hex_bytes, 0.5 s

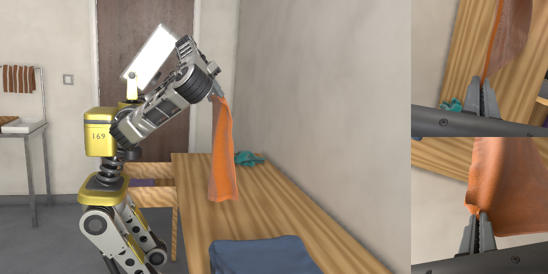R 58 119 1141, 61 77 19, -58 27 77, 3. L 33 165 1369, 51 85 -14, -86 49 -16, 3. Base. Camera 1363, 1 24 97, 100 -5 0

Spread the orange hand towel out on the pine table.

9608FA79F8448E73CDFFF7B293562F91360E85CFFF800800800
